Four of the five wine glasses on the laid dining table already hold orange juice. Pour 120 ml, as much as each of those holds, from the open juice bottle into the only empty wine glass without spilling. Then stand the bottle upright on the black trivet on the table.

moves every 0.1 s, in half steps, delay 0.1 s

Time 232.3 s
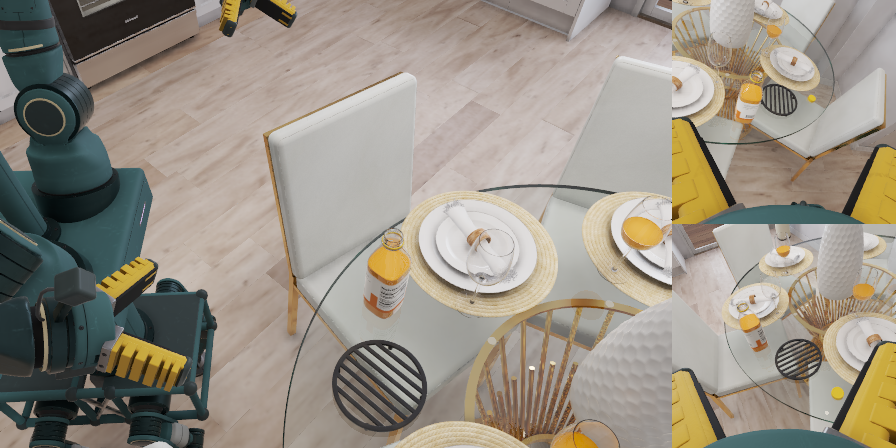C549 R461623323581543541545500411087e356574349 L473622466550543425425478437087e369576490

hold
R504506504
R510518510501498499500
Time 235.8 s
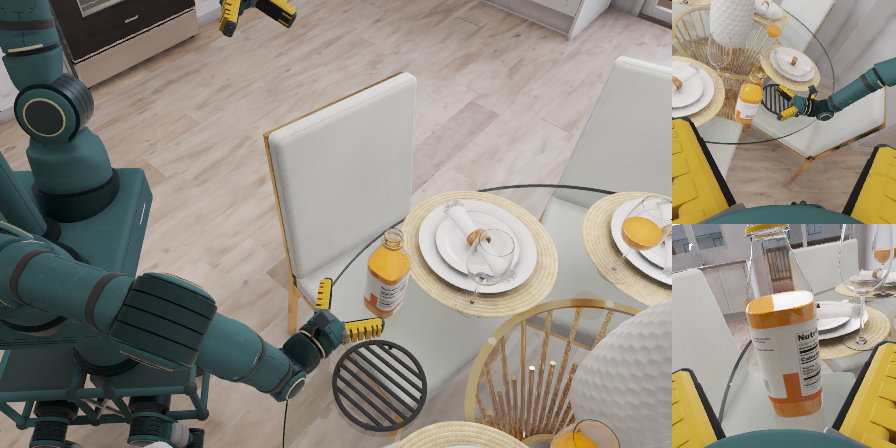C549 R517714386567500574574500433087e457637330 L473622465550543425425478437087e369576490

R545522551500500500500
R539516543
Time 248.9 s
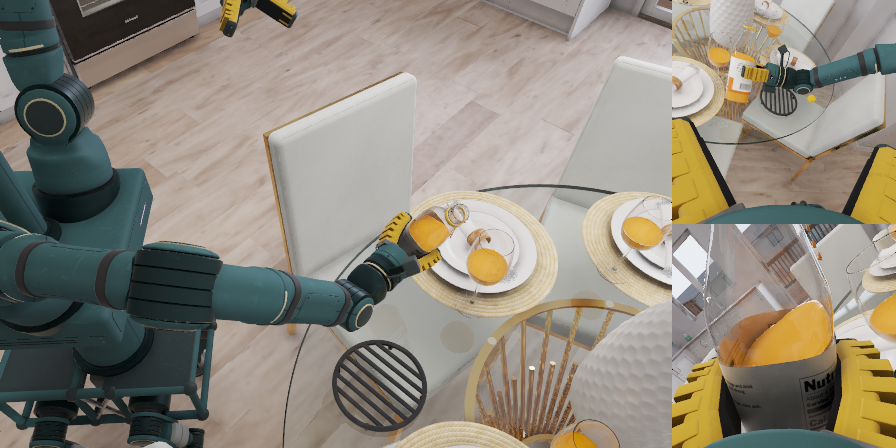C549 R542690402567500574566546440059e457630338 L473622466550543425425478437087e369576490

R468506411476500470500
R468510408475498472500e479486464
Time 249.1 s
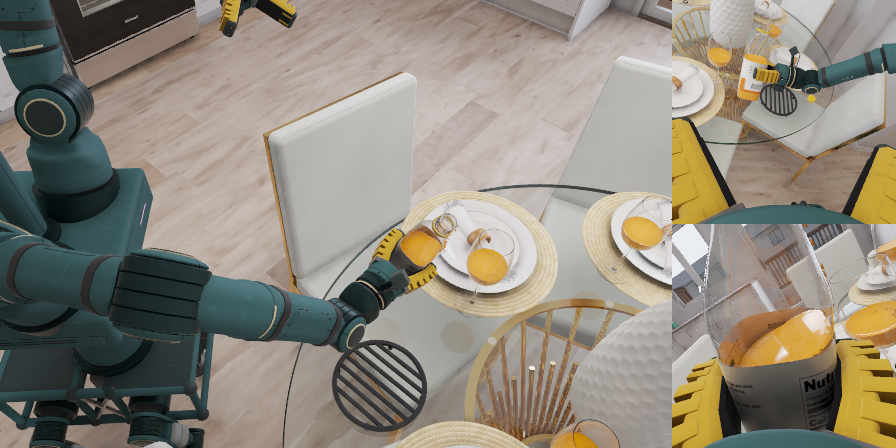C549 R538691390567500574571530436059e454628331 L473622465550543425425478437087e369576490

R465516402475498472500e479490464
R465520399478500472500
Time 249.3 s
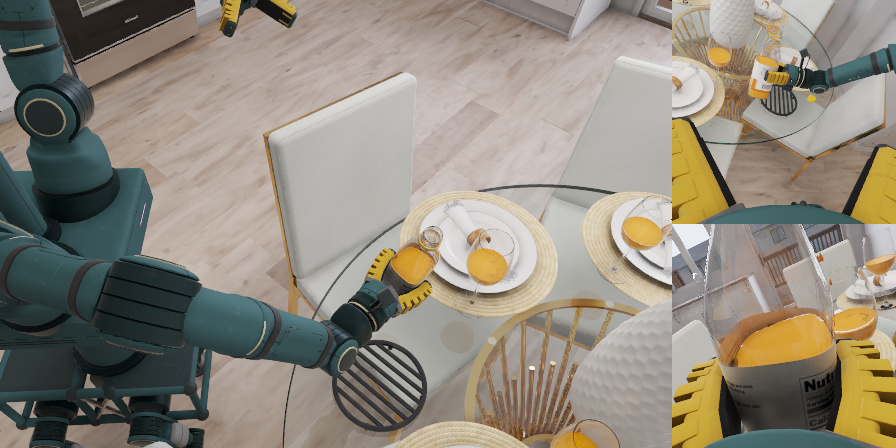C549 R534692380567500574573516434059e451626328 L473622466550543425425478437087e369576490

R464528401482500479500
R468532402489500486500
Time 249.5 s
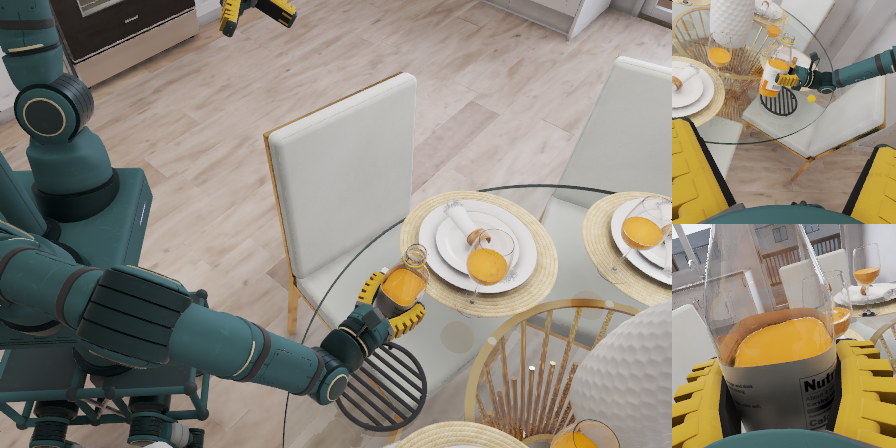C549 R530695370567500574574505433059e449627323 L473622465550543425425478437087e369576490

R472542415496500493500
R477550428
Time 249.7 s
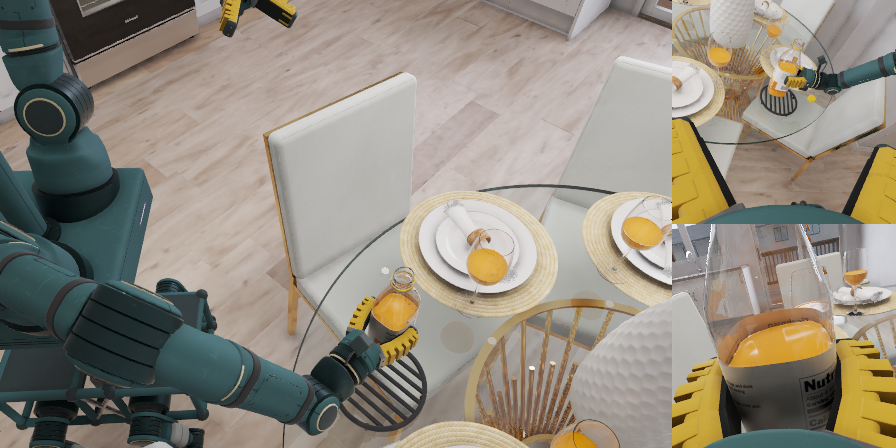C549 R528698363567500574574501433059e448628321 L473622465550543425425478437087e369576490

R483554452
R490550476500500500500
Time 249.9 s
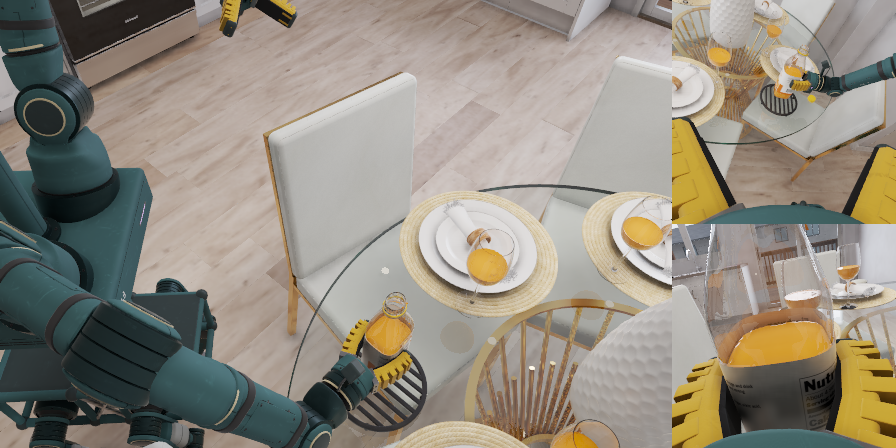C549 R525705355567500574574501433059e447634316 L473622465550543425425478437087e369576490

R494540491
R500528497
